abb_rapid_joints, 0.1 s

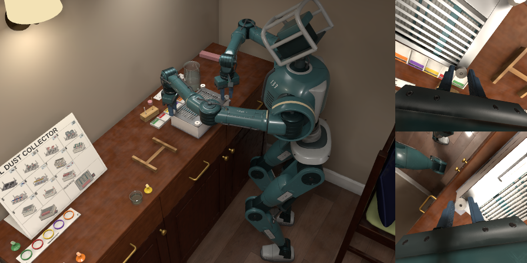R joints 89 48 -89 130 -91 91 141, 335 -151 89, 0 0 -100, 86 51 0, 31. L joints 89 -1 -87 48 87 -91 -140, 573 -11 90, 1 0 -100, 16 99 0, 31. Torso joints 379. Base. Camera 169 1394 1359, 15 -70 -70, -99 -17 -4
T_ROB_R: MoveAbsJ [88.5,48.0,-88.8,129.8,-90.7,90.6,140.8], vmax, fine, tool0;
T_ROB_R: g_MoveTo 31.3;
T_ROB_L: MoveAbsJ [88.8,-1.1,-87.5,48.0,87.2,-90.6,-140.1], vmax, fine, tool0;
T_ROB_L: g_MoveTo 30.8;
Set_torso [379.0];
Set_base [0.0,0.0,0.0];

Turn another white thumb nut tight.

T_ROB_R: MoveAbsJ [88.0,48.0,-88.4,129.8,-90.8,90.8,114.5], vmax, fine, tool0;
T_ROB_L: MoveAbsJ [88.4,-1.4,-86.6,47.4,86.3,-91.2,-113.1], vmax, fine, tool0;
